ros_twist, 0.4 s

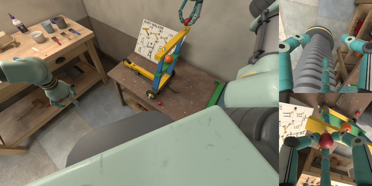R 552 -472 469, 1 -1 -100, -43 90 -1, 27, tips 0 -20 146, 20 11 146, -19 11 146. L 453 217 241, 0 0 -100, 94 -33 0, 70, tips 0 43 147, 37 -21 146, -36 -21 147. Base. Camera 91 -26 739, 48 -19 -86, -37 -93 0

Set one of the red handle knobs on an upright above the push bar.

right_twist: {linear: {x: 0.000, y: -0.001, z: -0.001}, angular: {x: 0.00, y: 0.00, z: 0.00}}
right_gripper: {position: 0.012}
right_thumb: {thumb_x: 0.000, thumb_y: 0.000, thumb_z: 0.000}
right_index: {index_x: 0.000, index_y: 0.000, index_z: 0.000}
right_middle: {middle_x: 0.000, middle_y: 0.000, middle_z: 0.000}
left_twist: {linear: {x: 0.001, y: 0.001, z: 0.000}, angular: {x: 0.00, y: 0.00, z: 0.00}}
left_gripper: {position: 0.070}
left_thumb: {thumb_x: 0.000, thumb_y: 0.000, thumb_z: 0.000}
left_index: {index_x: 0.000, index_y: 0.000, index_z: 0.000}
left_middle: {middle_x: 0.000, middle_y: 0.000, middle_z: 0.000}
cmd_vel: {linear: {x: 0.000, y: 0.000}, angular: {z: 0.000}}
